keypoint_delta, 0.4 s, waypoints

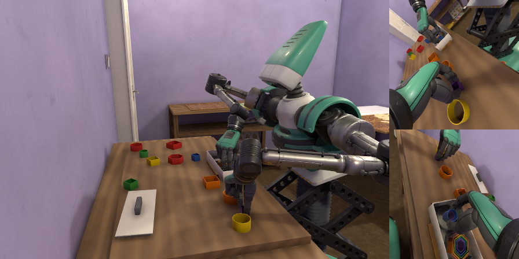R 129 395 978, -1 100 -2, -56 -2 -83, 27, tips 15 24 124, 23 67 126, 7 66 126, -10 43 56, -22 42 50. L 133 410 699, 0 100 0, 4 1 -100, 18, tips 15 -28 124, 23 -62 125, 7 -61 125, -10 -40 65, -21 -39 58. Base. Camera 1282, -1 24 97, 100 3 0

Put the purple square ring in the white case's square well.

R500510500492500488508500512t501511497i499494499m500495498r500500500l500500500 L499500501502500514503501484t501489497i500504499m499504498r500500496l501499496 B500500500
